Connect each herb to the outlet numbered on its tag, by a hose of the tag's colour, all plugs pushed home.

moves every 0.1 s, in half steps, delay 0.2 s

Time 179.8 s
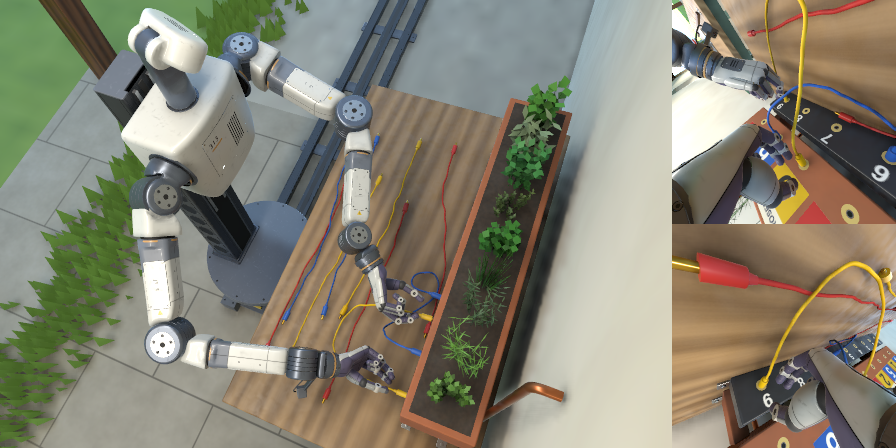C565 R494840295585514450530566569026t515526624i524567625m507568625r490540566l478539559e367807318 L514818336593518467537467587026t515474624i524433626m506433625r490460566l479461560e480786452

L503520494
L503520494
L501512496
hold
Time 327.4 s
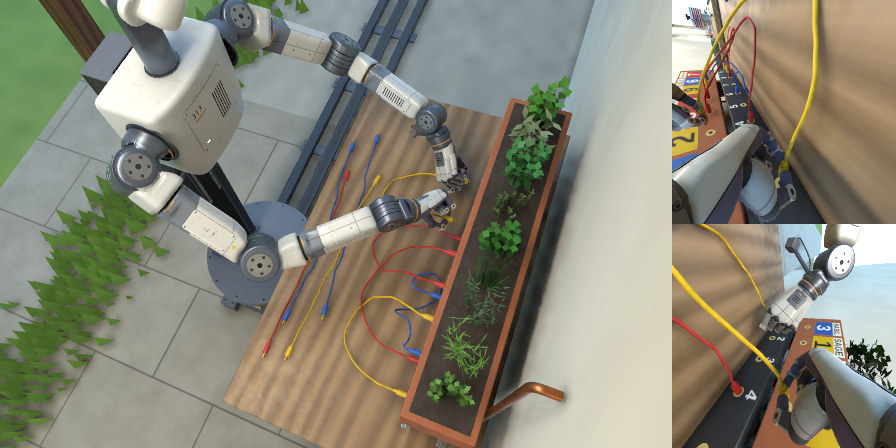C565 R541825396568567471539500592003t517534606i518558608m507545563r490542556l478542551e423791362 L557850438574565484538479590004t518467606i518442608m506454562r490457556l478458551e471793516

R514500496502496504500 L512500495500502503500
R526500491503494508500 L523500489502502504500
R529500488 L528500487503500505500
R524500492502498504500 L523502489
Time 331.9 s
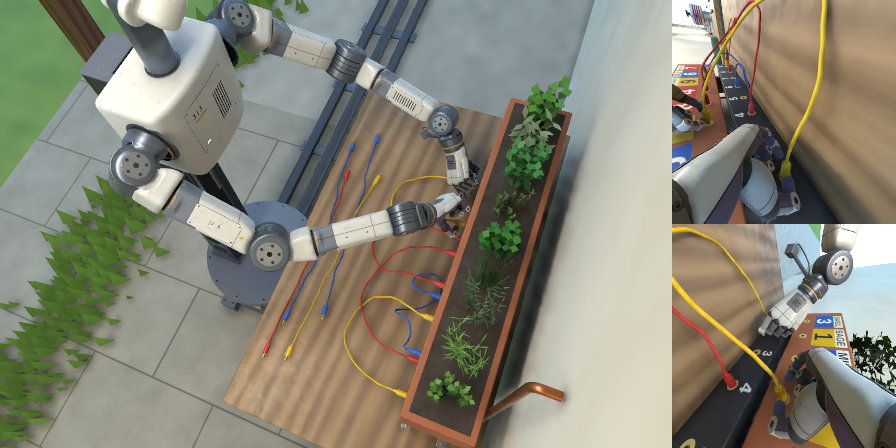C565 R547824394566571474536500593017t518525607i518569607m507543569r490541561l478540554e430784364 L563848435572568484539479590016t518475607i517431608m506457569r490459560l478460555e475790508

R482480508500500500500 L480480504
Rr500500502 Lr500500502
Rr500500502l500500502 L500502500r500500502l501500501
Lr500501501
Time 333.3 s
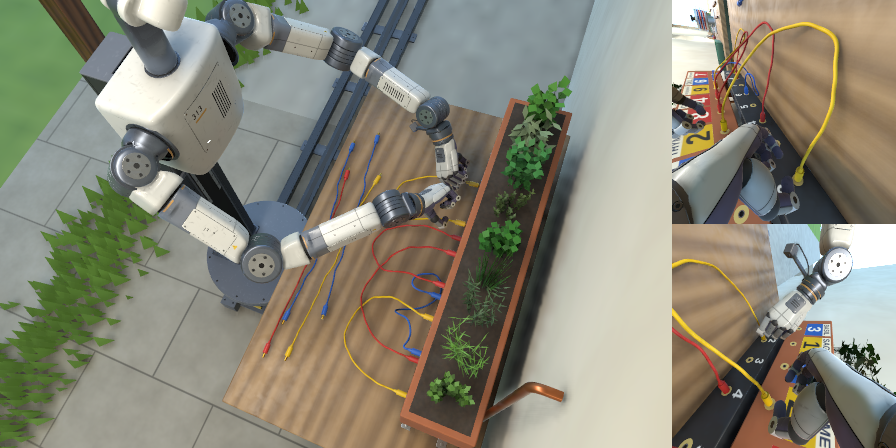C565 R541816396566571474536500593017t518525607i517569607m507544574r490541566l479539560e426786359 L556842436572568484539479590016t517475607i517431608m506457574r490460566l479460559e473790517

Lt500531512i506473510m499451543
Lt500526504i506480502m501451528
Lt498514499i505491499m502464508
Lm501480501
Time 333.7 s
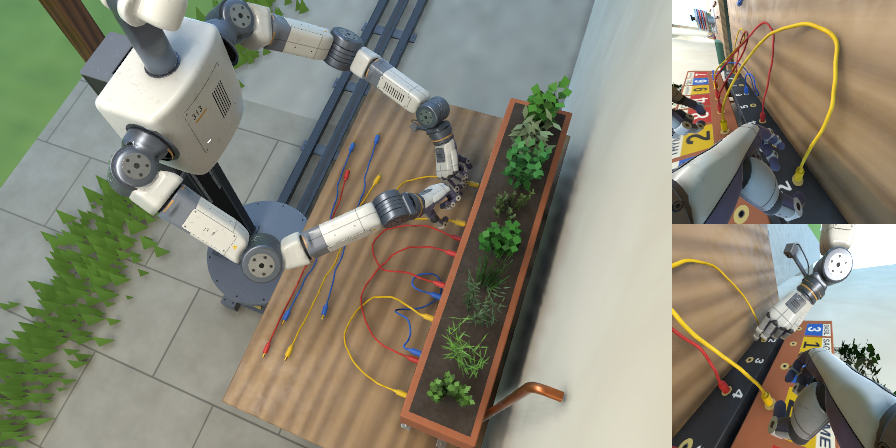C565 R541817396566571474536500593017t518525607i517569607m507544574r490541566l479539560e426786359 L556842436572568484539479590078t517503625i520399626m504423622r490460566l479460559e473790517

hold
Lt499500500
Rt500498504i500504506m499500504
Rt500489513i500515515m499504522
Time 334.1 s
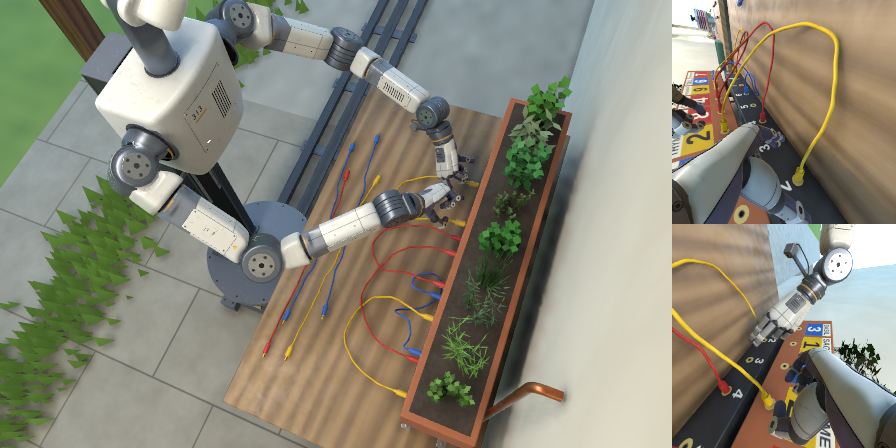C565 R541817396566571474536500593017t518525607i517569607m507544574r490541566l479539560e426786359 L556842436572568484539479590096t516512623i524394624m506395626r490460566l479460559e473790517

Rt499475517i502528516m498527543
Rt498468511i506527510m500552544
Rt499476504i506519502m499555527
Rt499488499i505509499m502537507
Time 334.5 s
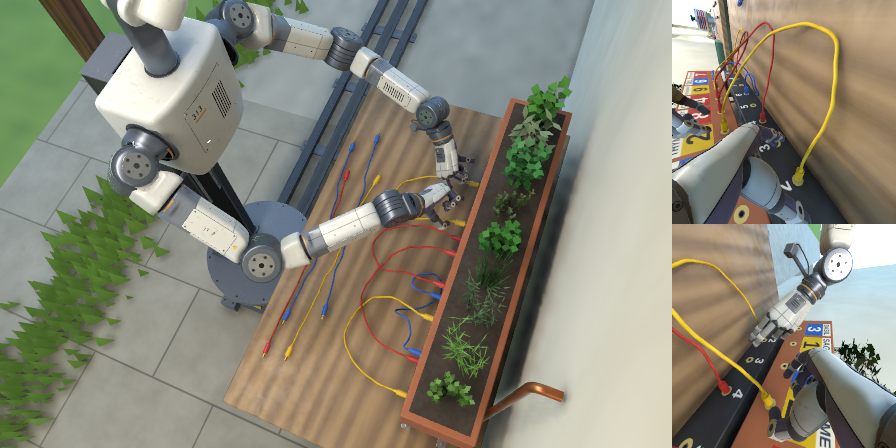C565 R541817396566571474536500593053t517507623i518592625m504557609r490541566l479539560e426786359 L556842436572568484539479590096t515512623i524394624m506394626r490460566l479460559e473790517

Rt499495499m501517500
hold
Rm501502500
Rt500505501i500495501m501494500 Lt500495501i500508501m500505499
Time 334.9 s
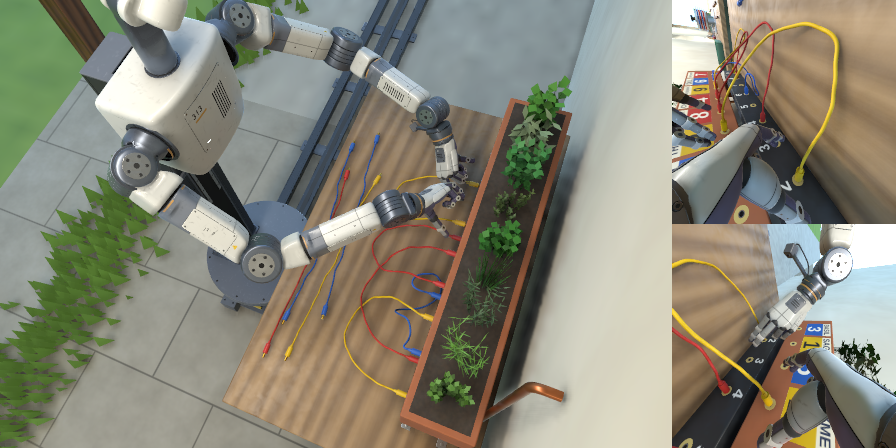C565 R541816396566571474536500593096t516489623i524606624m505604625r490541566l479539560e426786359 L556842436572568484539479590096t515512623i524394624m506394626r490460566l479460559e473790517

R500500500494498497500t500512501i500488501m500488500 L500500500501502496500t500488501i500515501m500512499
R499500501490498496500t500514501i500487501m500489500 L500500500502504491500t500488501i500514501m500511500
R499500501485498492500t500513500i500489500m500489500 L497502500505506486500t500487500i500511500m500513500
R497502500483496492500t500512500i500489500m500488500 L499502501506506484500t500488500i500511500m500512500
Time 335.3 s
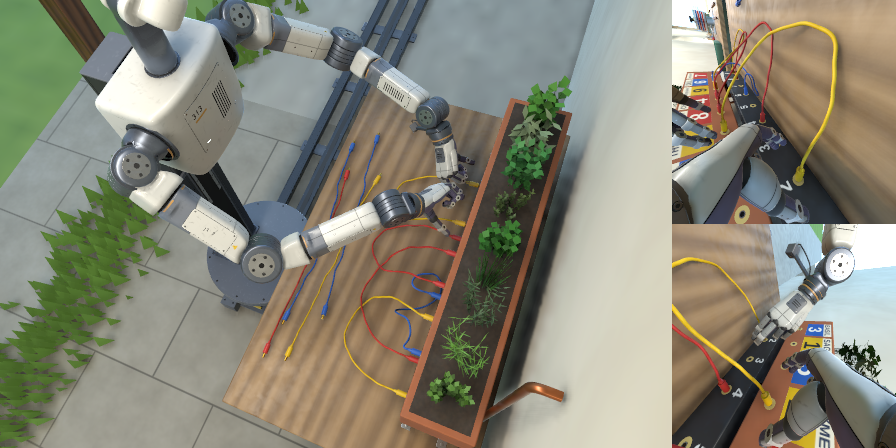C565 R541816396567569473536502593086t515496624i524596626m506598626r490541566l479539560e426786359 L556842436573566484540478589085t515504624i524406626m506403625r490460566l479460559e473790517

R496502502481496491500t500513500i500489500m500488500 L497502500508506483500t500487500i500511500m500512500
R497502500481496491500t500513500i500489500m500488500 L499500501508506483500t500487500i500511500m500512500
R497502500480496493500t500511500i500489500m500488500 L496502502506506481500t500489500i500512500m500512500
R497502500480496493500t500509500i500488500m500488500 L497502503506506481500t500490500i500511500m500512500
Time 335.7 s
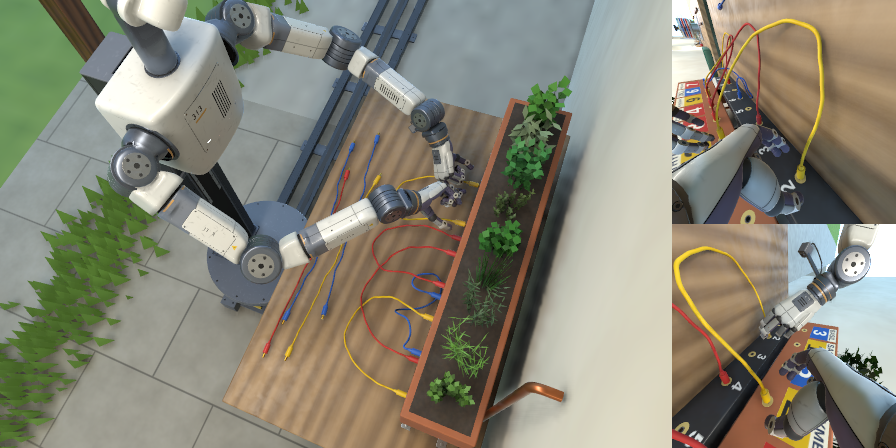C565 R541816396572560466534513593052t515514624i524581626m506582626r490541566l479539560e425787359 L556842436580557484540468586052t515487624i524421626m506419625r490460566l479460559e472790520

R499502501481496491500t500509500i500494500m500493500 L499502501508508483500t500491500i500506500m500505500
R499502501481496491500t500502500i500494500m500494500 L499500501506508484500t500498500i500504500m500505500
R497502500481498491500t500503500 L497502500505506483500t500497500
R497502500481498491500i500497499m500498499 L497502500506506481500t500498499i500503499
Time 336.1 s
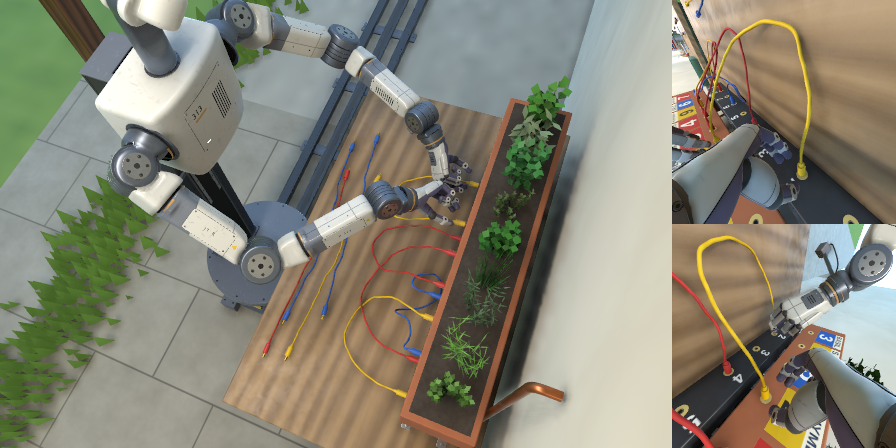C565 R540816396577550460532524592031t515524624i524570626m506570626r490541566l479539560e424787359 L556841437586547482540459582031t515476624i524431626m506429625r490460566l479460559e471791522

R496504502481496491500t500510498i499494499m500495498r500500499l500500498 L499502501506506481500t500490498i499505499m500504499r500500498l500500499
R497502500480496493500t500503499i500498499m500498499r500499500l500500499 L500502503508506483500t500497499i500502499m500502499r499500500l500501500
R497502500480496493500t501509498i500495499m500495499r500500498l500500498 L499502501508506483500t501491498i499504499m500505498r500500498l500500499
R500500500481496491500t500496501i501503501m500502501r500500501l500500501 L499502501508508483500t500503501i500497501m501499501r500500501l500500501
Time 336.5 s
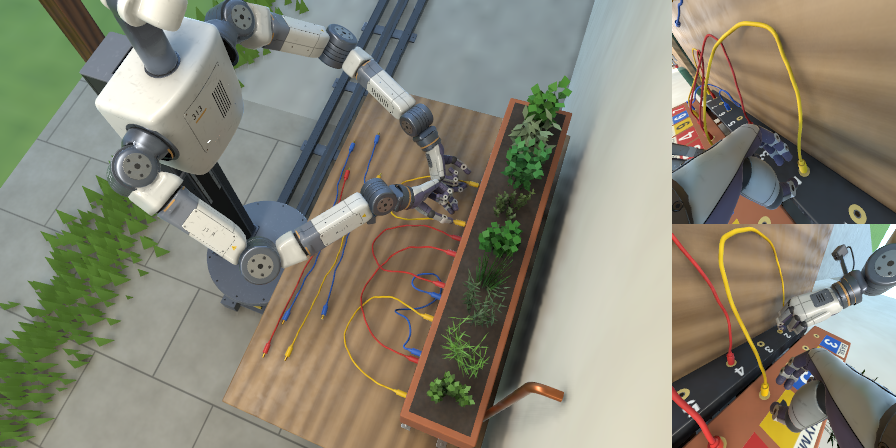C565 R540816396580540455532535588020t515530623i523564625m506565624r490540565l479539559e423789359 L556841437591536480537450578020t515470623i523436625m506434625r490460565l479461559e469792523

R497502500481496491500i500503501 L499502501505508483500
R497502500481496491500 L499502501505506483500i501496501m500497501
R497504500481496491500 L497502500508506483500
R497504500481498491500 L497502500508506483500
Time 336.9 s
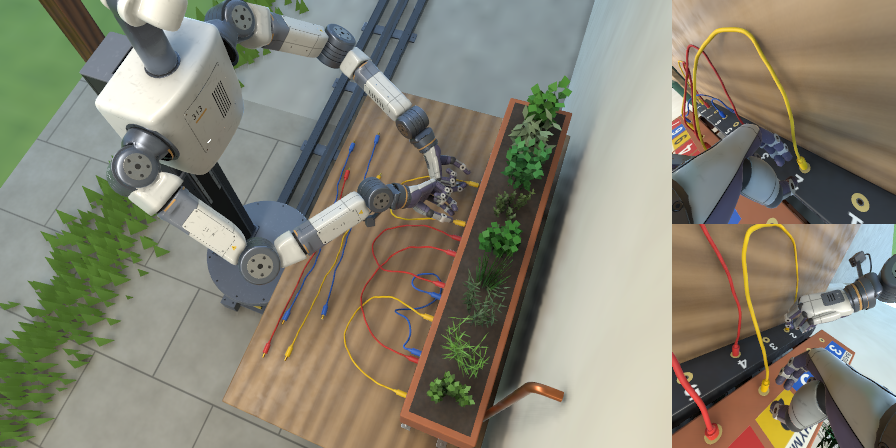C565 R540816396583529453532544584024t515527624i524566625m506567625r490540566l479539559e423789359 L556841437593527477535443575023t515472624i523434626m507433625r490460566l479461559e468793524

R499504499483498492500 L499502501506506484500
R500506500484496494500 L500506503504506487500t500501500
R501512499 L503514503502502491500
R504520498 L506520503
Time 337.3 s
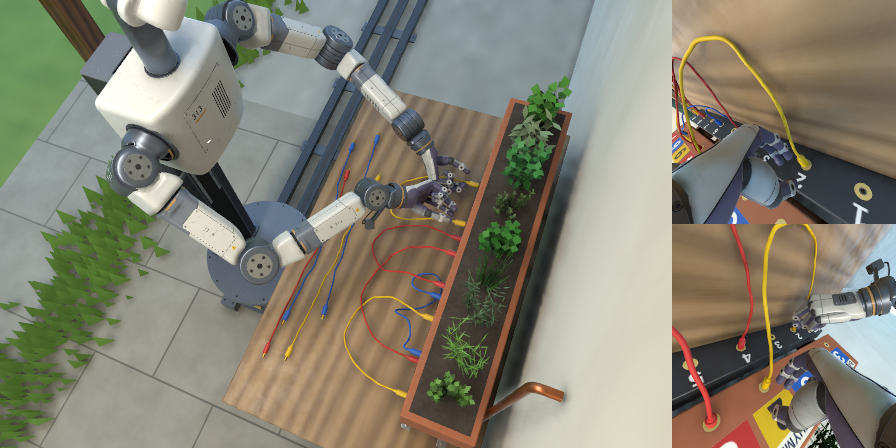C565 R539817396586517452533554578026t515526624i523567625m506567625r490540566l479539560e421791360 L555842437595516473531435570026t515473624i524433626m506433625r490460566l479461559e466795524

R504522498 L506522500
R505524497 L507522501
R504522498 L506522500
R504520498 L506520500
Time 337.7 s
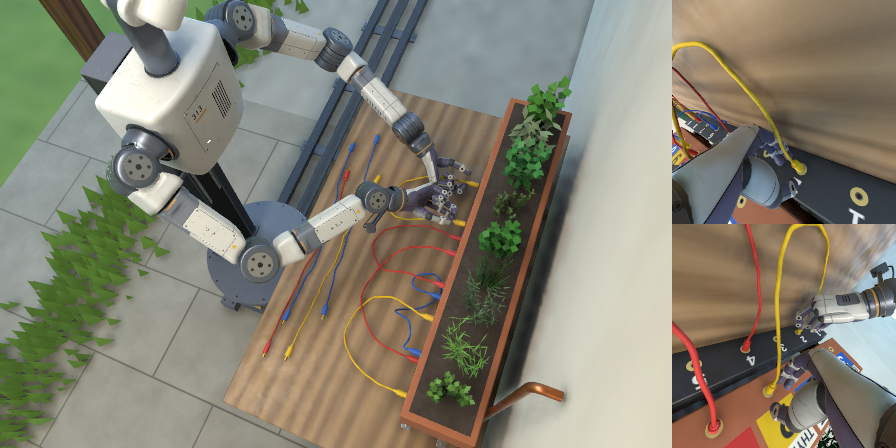C565 R540820396586516452533554577026t515526624i523567625m506567625r490540566l479539560e421792361 L557845437595514473529434569026t515474624i524433626m506433625r490460566l479461559e465796523

R503512500
L501502501
hold
Rt500505500i500495500m500495500 Lt500496500i500506500m500504500
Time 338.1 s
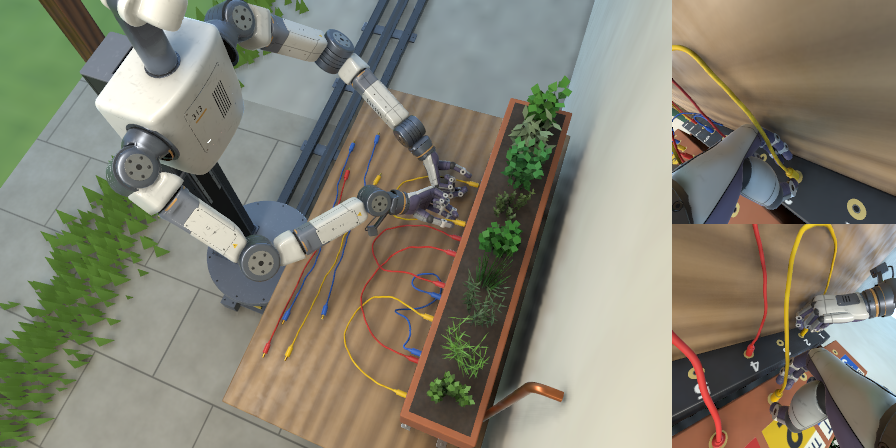C565 R541824395586516452533554577026t515526624i523567625m506567625r490540566l479539560e421793362 L557849437595514473529434570026t515474624i524433626m506433625r490460566l479461559e466796521

hold
Rt500505500i500494500m500495500 L500502500t500496500i500506499m500504500
R500500500t500504500i500494500m500495500 Lt500497500i500506499m500505500
Rt500504500i500494500m500495500 Lt500497500i500505500
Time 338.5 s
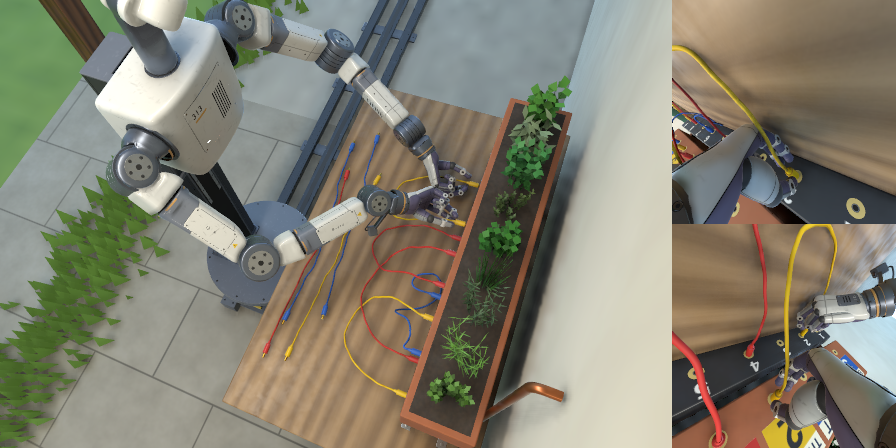C565 R541824395586516452533554577016t515531624i523562626m506562625r490540566l479539560e421793362 L557849438595514473529434570018t515470624i524438625m506436625r490460566l479461559e466795521

Rt500504500i500494500m500495500 Lt500497500m500505500
Rt500504500i500494500m500495500 Lt500497500i500504500m500505500
Rt500504500i500494500m500495500 Lt500496500i500505500m500505500
Rt500504500m500500499 Li500505500m500505500
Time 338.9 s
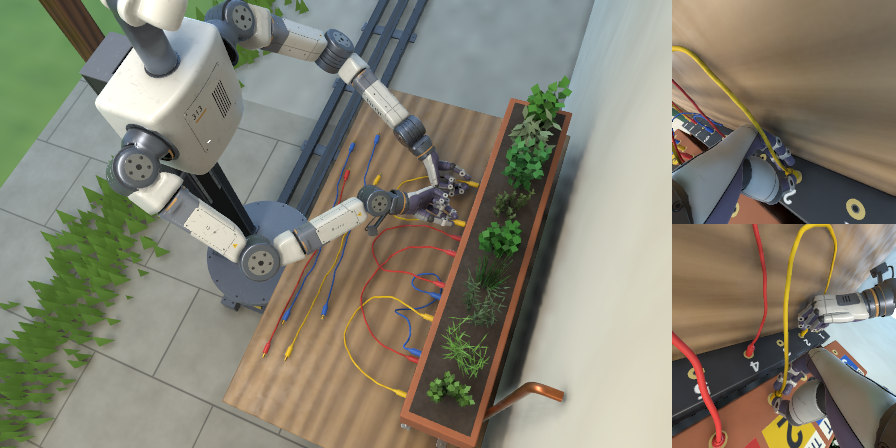C565 R541824395586516452532554577006t515536624i524555626m506557626r490540566l479539560e421793362 L557849438595514473529434570009t515467624i524444625m506442625r490460566l479461559e466796521

Rt500501500i500497499m500499499 Lt499496500i500504500m501500500
Rt500509497i498493498m500494498r500500499l500500499 Lt499496500m500499500
Rt501516494i497490496m499491497r500500497l501500497 Lt500495499i499503499m500504499
Rt501517494m499490496 Lt501487495i498507497m499509496r500500497l500500498
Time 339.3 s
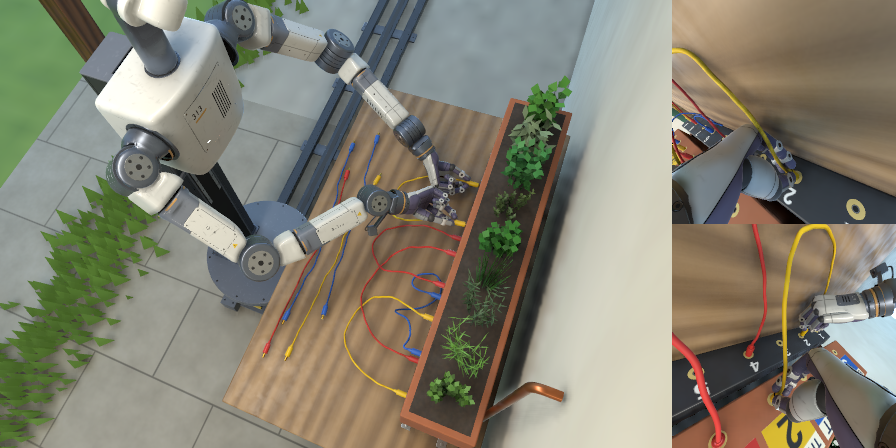C565 R541824396586516452532554577002t515537625i524552626m506556625r490540566l478539559e421793362 L557849438595514473529434570002t515463624i524449625m507444626r490460566l479461559e466796521

Rt502519493i497489496m499489495r500500497 Lt502480492i497510496m499514494l501500497
Rr500500497l501500498 Lt502479491i497509496m499514493r500500497
Rt503522491i497489495m500489494l500500498 Lr500500497l501499497
Rt503524490i497488495m500488494r500500497l500500498 Lr500500497
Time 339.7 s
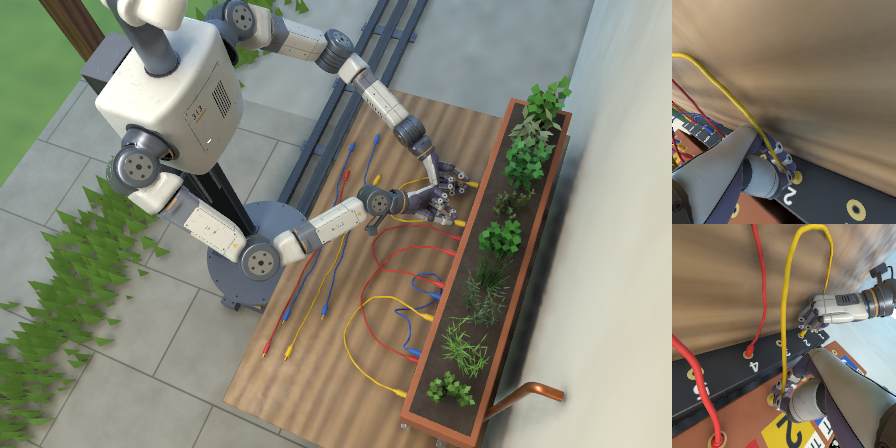C565 R541824396586516453532554578000t514537624i523550626m506554626r490540562l479539556e421793362 L557849437595515473530435570000t515460624i523454624m507444627r490460563l479461557e467795521

Rl500500498 Lm498515493r500500497l500500498
Rr500501497l500501498 Lr500500497l500500498
Rl500501498 Ll500500498
hold
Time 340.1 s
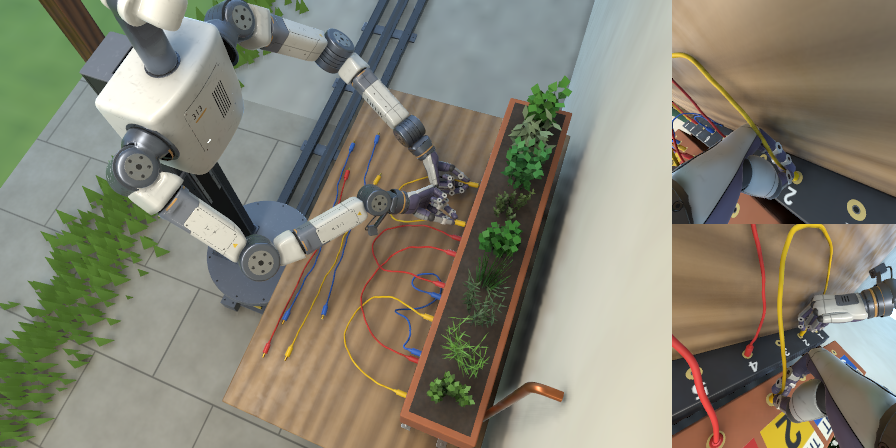C565 R541823396587516453532554578000t515538624i524550626m508555626r490540559l479540553e421793362 L557849438595515473530435570000t514459623i522454623m505443627r490460560l479460554e467795521

R501498499r500501498l500501498 L503496503500500500500r500499498l500499498
R503496497 L504494504
R507496495 L510494501
R509500492m497486493r499501499 L513496498r499499499l500499499
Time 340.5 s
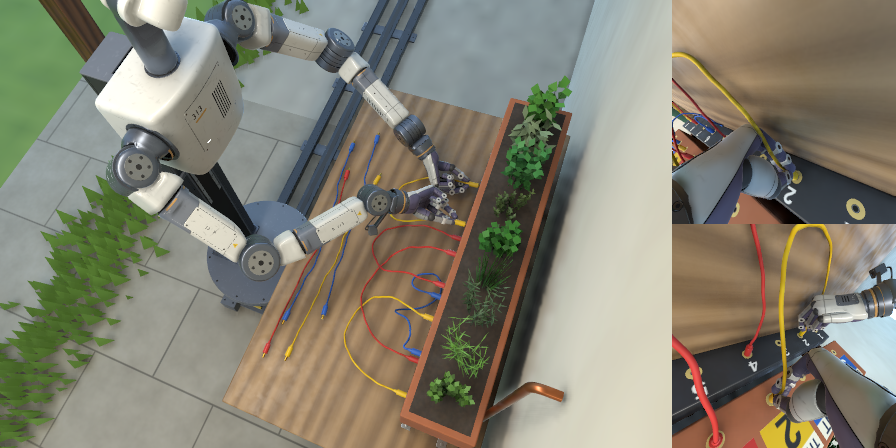C565 R541823396587516453532554578000t515538624i524550626m508555626r490542557l478541551e421793362 L557848438595515473530434569000t513459623i522454624m505443627r491459557l478459552e467795522

R512502489 L517498496
R514504488 L518498495
R515504489 Lr500498499
Rt503518492m501494497r500501500 L517498496
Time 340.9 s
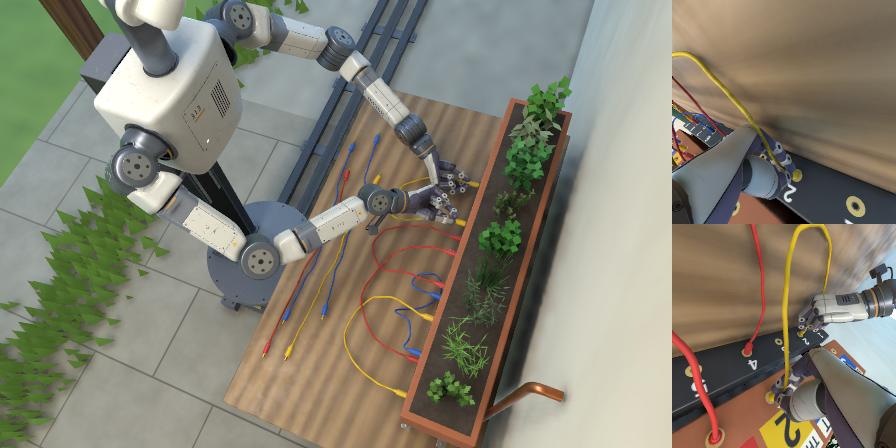C565 R541823395586516452533554577000t514543623i524549625m504548623r490542556l478541551e422792363 L558848438595515472530434569000t513459623i522454624m504443627r490458556l478458551e468793521

hold
L517498496
Rt502518492
hold
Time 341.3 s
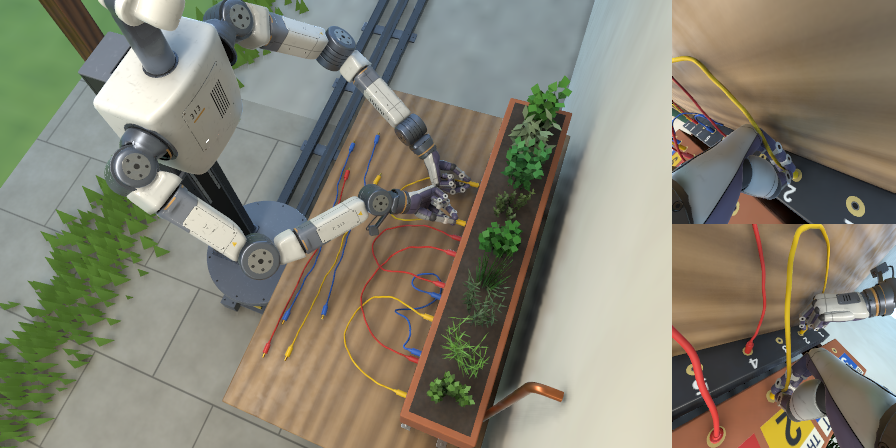C565 R542822395586516452533554577000t515543623i525549625m505548623r490543556l478541551e422792363 L558848438595515472530434569000t513459623i522454624m504443627r490457556l478458551e469793521

R511508494 L518500498
L518502500
R515510492 L523502499
R521510489 L527502497
R526510483 L534500495
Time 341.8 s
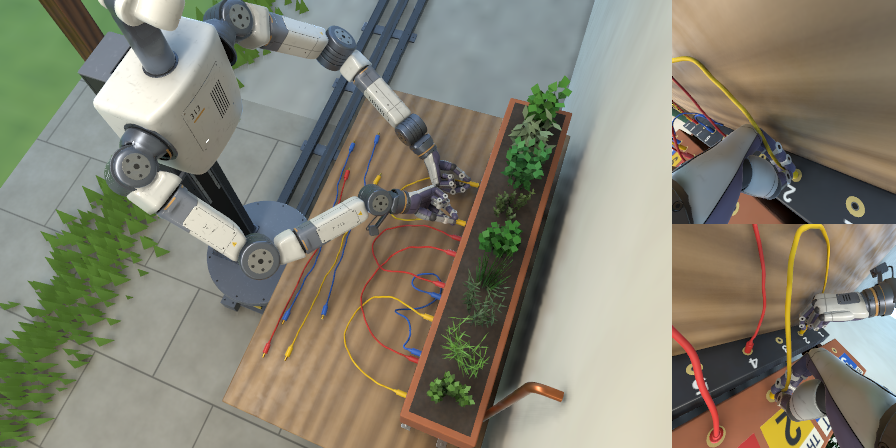C565 R542822395587516452533554577000t516543623i525549625m506548623r490543556l478541551e422792363 L558848438595515472531434569000t513459623i522454624m504443627r490457556l478458551e469793521

R531512480 L539500492
R531512477 L541500494
R531512474 L541500496
R531510477499502501500 L538498494
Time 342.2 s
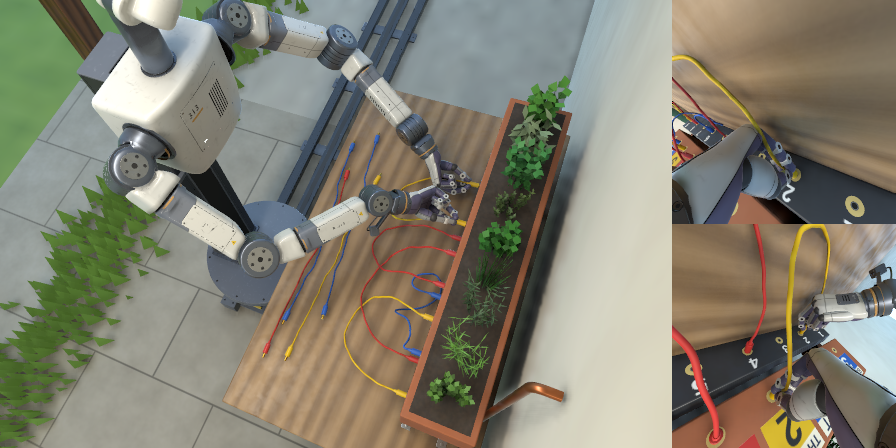C565 R542823395587516453532554578000t516543623i525549625m506548623r490543556l478541551e423791363 L559848438595515472531434569000t513458623i522453624m504442627r490457556l478458551e471791520

R531508480 L529498488
R526506489 L526496489
R526510489 L525500487
L526502489
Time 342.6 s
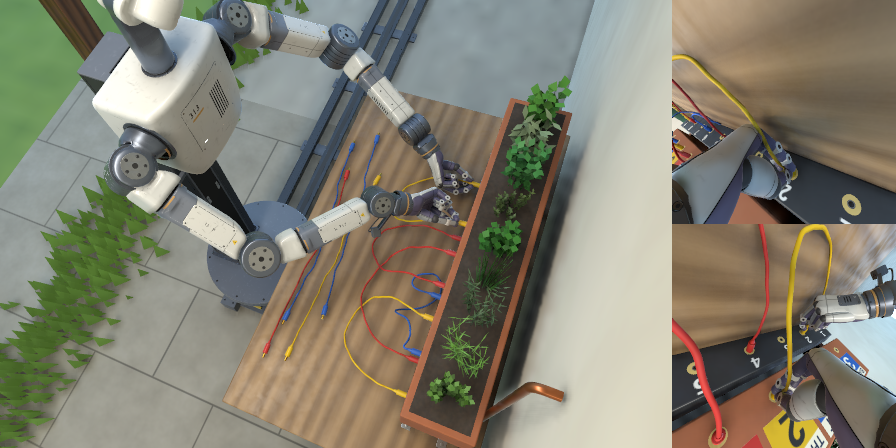C565 R543823394586516452533554577000t516543623i524549625m506546622r490543556l478541551e424791364 L560848438595515472531434569000t513458622i522453624m504441628r490457556l478458551e472791519

R525508484t502519492 L526500489
L528498490
hold
hold
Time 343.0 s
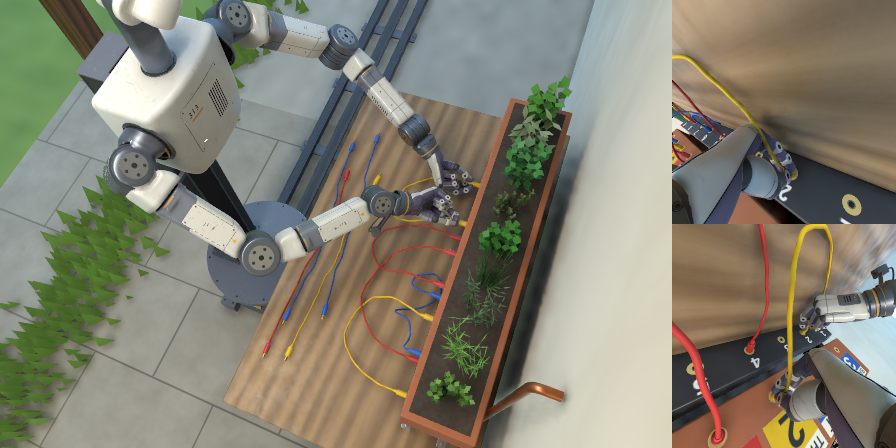C565 R543823394586516452533554577000t516543623i524549625m506545622r490543556l478541551e424791364 L560848438595515472530434569000t513458622i522453624m504441628r490457556l478458551e472791519

R518504489 L518500492
R511502494t502518492 L512500495t504483493
R508500497t501510496i498495498m500502500r500499502l500499501 L508500497t503491496i500501499m501512494r500501502l500501501
R504500498t500495500i499508500m501513502r500498506l501498505 L504500498t502505500i502489501m502500496r500502506l501502505
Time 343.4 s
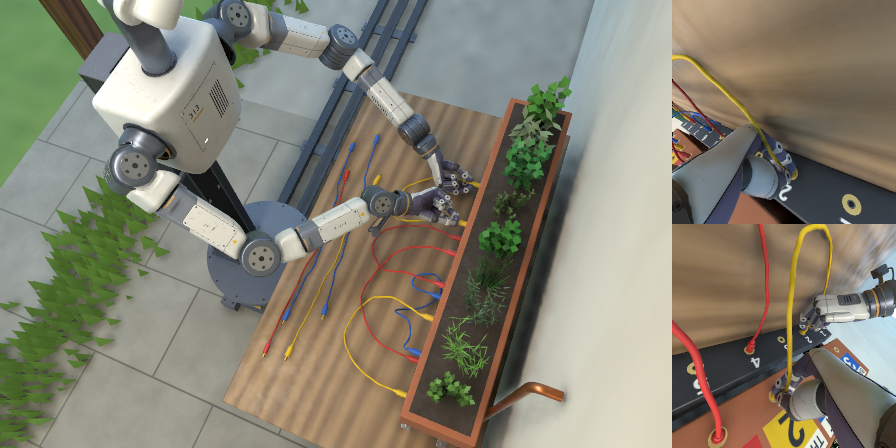C565 R543823394586516452533555577000t516543623i524549625m506546622r490543556l478541551e423791363 L560848438595515472530434569000t513458622i522453624m504441628r490457556l478458551e471791520

Rt499484501i500516501m501520503 L504500498t502514502i502483502m501492498r500503507l501503506
R506500500t499482502i500516500m501519504r500499507 Lt500517502i502481502m501492498r500502507l501502507
Rt499487502i501517500m500520505r500499505l500500502 Li502479502m501493499
Ri500515500m500519506r500499503l500500502 Lt500505501i499489500m501497500
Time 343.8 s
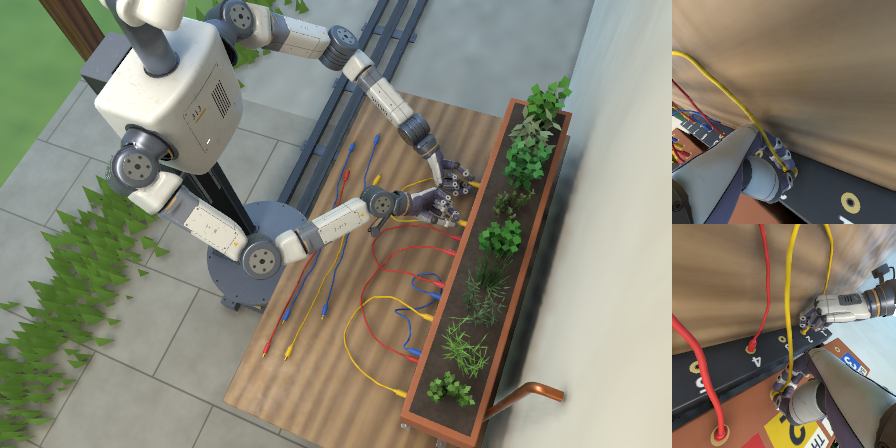C565 R543823393586516452533555577005t515534623i524556625m506553620r490541562l479539555e423791363 L561848438595514473530434569011t515466623i524443624m505436625r490460562l479461556e470792521

Rt500499500i499507499m500519505r500500502 Li499498500m501500500r500500502
R503500503i499499500m500504501l500500502 L497500500i499503500
R488486508i499496501m500496500 L484486499m500501500
R475472513i500496501m500493499l501500502 L473472500
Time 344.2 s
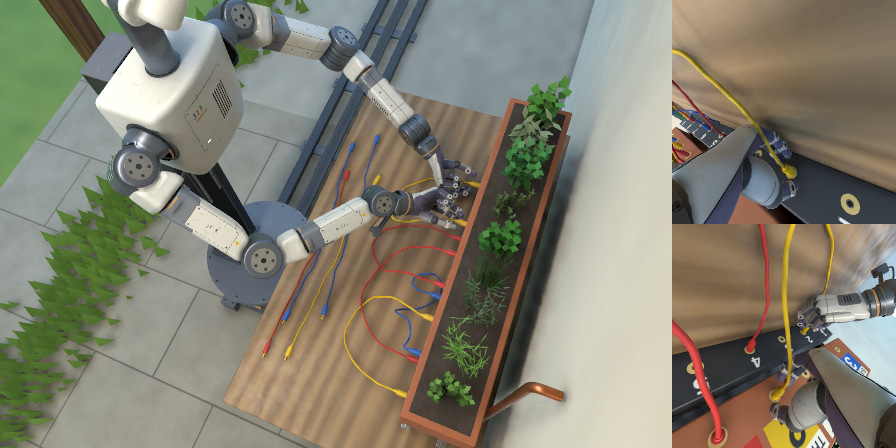C565 R544823394586516452533555577032t515526624i524572625m506574626r490540566l478539558e423791363 L561848438595515473530435570028t515474625i524430625m507432625r490460566l479461559e470792520

R474462514 L470462503
R478462513 L473462503
R488474508 L485474502
hold
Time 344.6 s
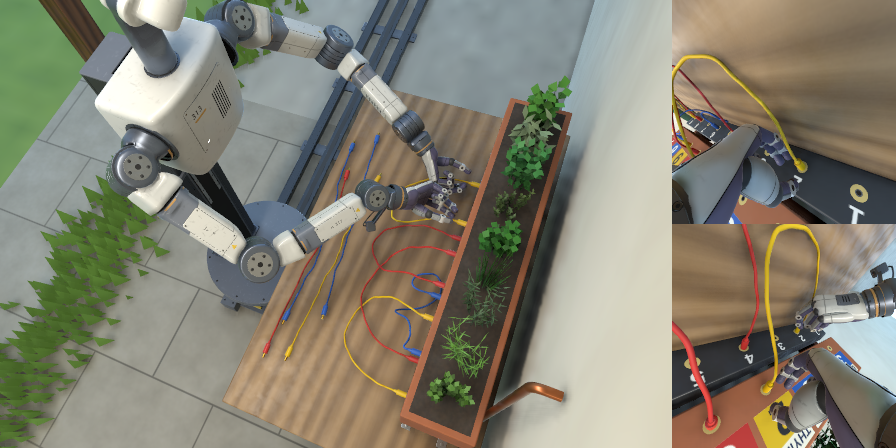C565 R539816397586516452533555577027t515526624i524568626m506568625r490540567l479539560e421791360 L555841438595515473530434569027t515474625i524433625m506433625r490460566l479461559e465795525

hold
hold
hold
hold
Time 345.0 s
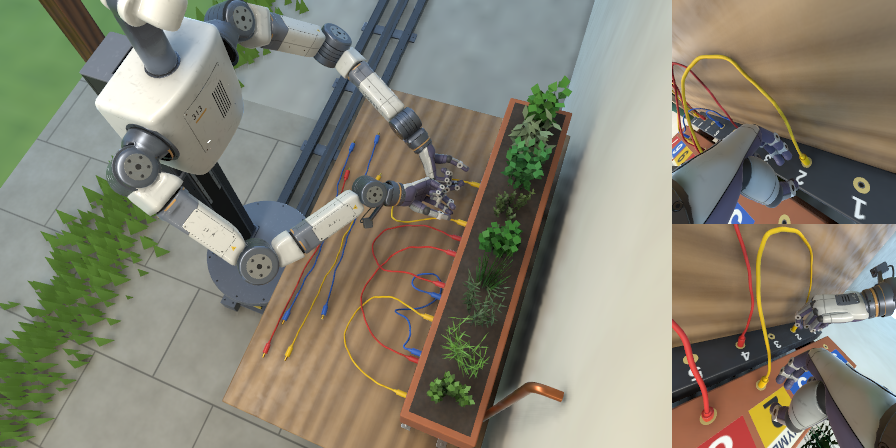C565 R538815397586516452533555577027t515526624i524568626m506568625r490540567l479539560e421791360 L554840438595515473530434569027t515474625i524433625m506433625r490460566l479461559e465795526

Lt500504501i500494502m500504498
Lt500515502i498482503m499516486
Lt500528500i496470500m499523469
Lt500532498i495470497m500518457
Lt500524496i494480496m501507466
Lt500512497i495491497
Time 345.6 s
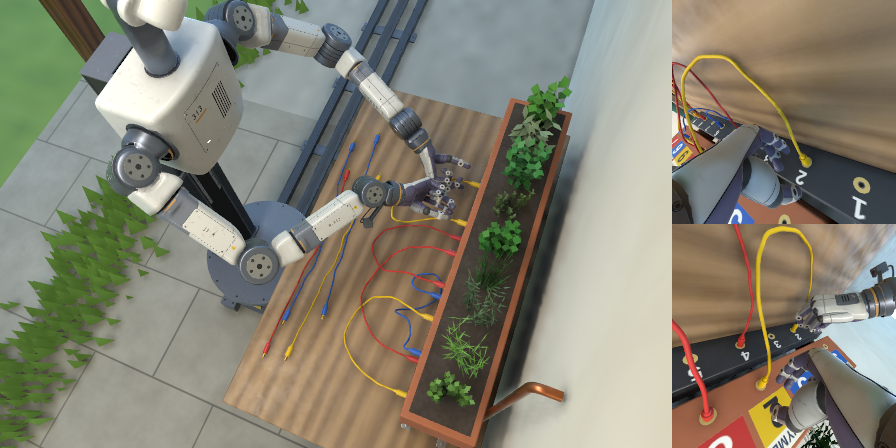C565 R538815397586516452533555577027t515526624i524568626m506568625r490540567l479539560e421791360 L554840438595515473530434569049t515494626i521408627m505453601r490460566l479461559e465795526

Li497498499m500500494
Lm500500498
hold
Rt500496501i500505501m500496498
